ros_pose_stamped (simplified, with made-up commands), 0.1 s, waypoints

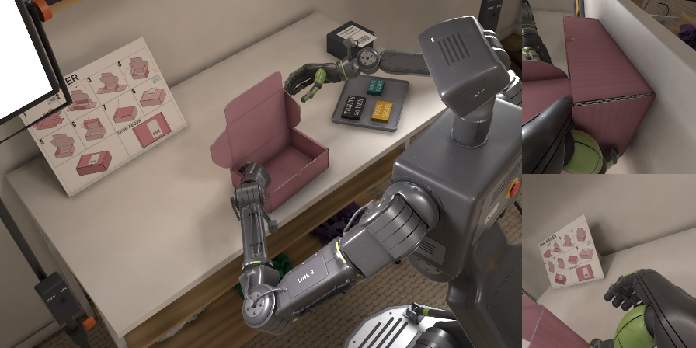R 599 -172 952, 10 93 -37, 99 -11 0, 54, tips 15 12 125, 21 81 126, 4 81 126, -13 82 122, -27 84 109. L 554 109 826, 74 -1 -68, 1 100 0, 4, tips 12 -35 123, 20 -54 124, 5 -55 123, -12 -56 121, -28 -55 109. Base. Camera -294 837 2017, 51 -48 -72, -74 -67 -9
right_pose: {position: {x: 0.5989, y: -0.1718, z: 0.9520}, orientation: {x: -0.617, y: -0.550, z: -0.418, w: 0.377}}
right_gripper: {position: 0.0536}
right_thumb: {thumb_x: 0.0147, thumb_y: 0.0123, thumb_z: 0.1246}
right_index: {index_x: 0.0213, index_y: 0.0811, index_z: 0.1257}
right_middle: {middle_x: 0.0035, middle_y: 0.0806, middle_z: 0.1257}
right_ring: {ring_x: -0.0127, ring_y: 0.0820, ring_z: 0.1217}
right_little: {little_x: -0.0271, little_y: 0.0840, little_z: 0.1094}
left_pose: {position: {x: 0.5542, y: 0.1093, z: 0.8265}, orientation: {x: 0.003, y: 0.916, z: -0.002, w: 0.401}}
left_gripper: {position: 0.0040}
left_thumb: {thumb_x: 0.0123, thumb_y: -0.0353, thumb_z: 0.1230}
left_index: {index_x: 0.0196, index_y: -0.0535, index_z: 0.1242}
left_middle: {middle_x: 0.0049, middle_y: -0.0551, middle_z: 0.1231}
left_ring: {ring_x: -0.0118, ring_y: -0.0563, ring_z: 0.1208}
left_little: {little_x: -0.0283, little_y: -0.0552, little_z: 0.1094}
base: {forward: 0.0000, left: 0.0000, turn_left: 0.000}

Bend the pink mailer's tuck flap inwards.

right_pose: {position: {x: 0.5839, y: -0.1709, z: 0.9808}, orientation: {x: -0.637, y: -0.576, z: -0.379, w: 0.346}}
right_gripper: {position: 0.0440}
right_thumb: {thumb_x: 0.0147, thumb_y: 0.0168, thumb_z: 0.1246}
right_index: {index_x: 0.0212, index_y: 0.0782, index_z: 0.1257}
right_middle: {middle_x: 0.0036, middle_y: 0.0772, middle_z: 0.1257}
right_ring: {ring_x: -0.0127, ring_y: 0.0755, ring_z: 0.1217}
right_little: {little_x: -0.0271, little_y: 0.0780, little_z: 0.1094}
left_pose: {position: {x: 0.5534, y: 0.1113, z: 0.8154}, orientation: {x: 0.004, y: 0.918, z: -0.005, w: 0.396}}
left_gripper: {position: 0.0000}
left_thumb: {thumb_x: 0.0185, thumb_y: -0.0606, thumb_z: 0.1124}
left_index: {index_x: 0.0202, index_y: -0.0407, index_z: 0.1186}
left_middle: {middle_x: 0.0046, middle_y: -0.0516, middle_z: 0.1216}
left_ring: {ring_x: -0.0115, ring_y: -0.0543, ring_z: 0.1196}
left_little: {little_x: -0.0267, little_y: -0.0525, little_z: 0.1085}
base: {forward: 0.0001, left: 0.0005, turn_left: 0.000}
